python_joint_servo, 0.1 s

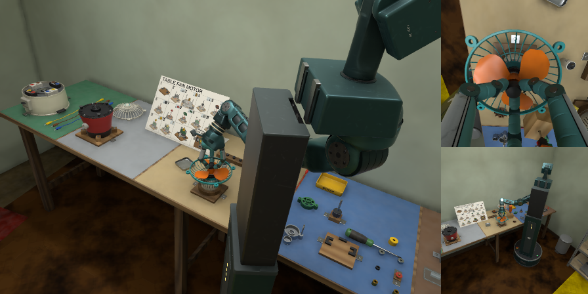R joints -117 51 49 41 -101 94, -228 454 941, 1 0 -100, 85 52 0, 18, tips 0 -19 151, 14 8 152, -15 9 152. Torso joints 713. Base. Camera -268 -605 1747, 5 83 -56, 100 -1 7
arm.servo_j([-2.040, 0.890, 0.861, 0.707, -1.764, 1.632])
arm.gripper.move(0.018)
arm.move_thumb(0.000, -0.019, 0.151)
arm.move_index(0.014, 0.008, 0.152)
arm.move_middle(-0.015, 0.009, 0.152)
torso.move(0.713)
base.move(0.000, 0.000, 0.000)

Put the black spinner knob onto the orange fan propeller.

arm.servo_j([-2.053, 0.746, 1.158, 0.622, -1.581, 2.097])
arm.gripper.move(0.004)
arm.move_thumb(0.000, -0.001, 0.142)
arm.move_index(-0.008, -0.005, 0.137)
arm.move_middle(0.007, -0.004, 0.138)
base.move(0.000, 0.000, 0.001)
